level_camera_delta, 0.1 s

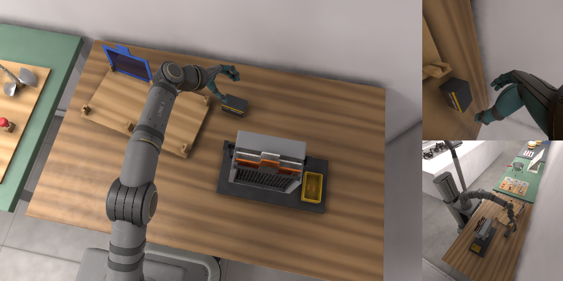R 53 815 468, 67 69 -28, 38 0 92, 64, tips 12 1 105, 18 78 106, 3 77 105. Base. Camera 923, 0 94 35, 100 0 0

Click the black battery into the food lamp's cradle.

R503510497500500501501t500500500i500500500m500500500 B500500500
